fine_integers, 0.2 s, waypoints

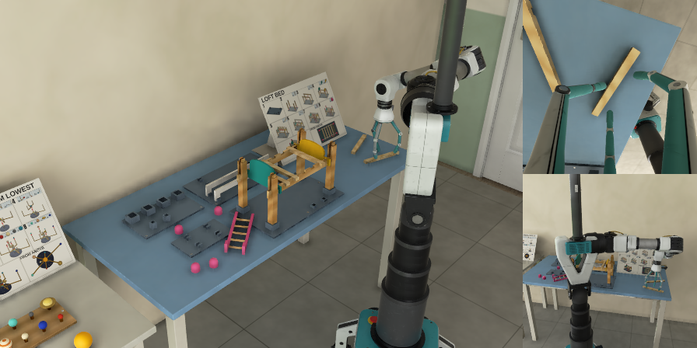R 154 -663 25, -4 4 -100, -68 73 6, 75, tips 0 -15 200, 50 29 200, -50 29 200. Base. Camera 92 1671 1296, 21 -83 -52, -97 -25 0
15359,-66285,2461,11447,-29046,-863,7458,0,-1513,19963,5024,2881,19952,-5027,2898,19966,0,0,0

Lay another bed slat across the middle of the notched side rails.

15285,-66398,2336,11391,-29073,-799,7478,0,-1509,19966,5055,2890,19952,-5075,2881,19925,7,-6,1
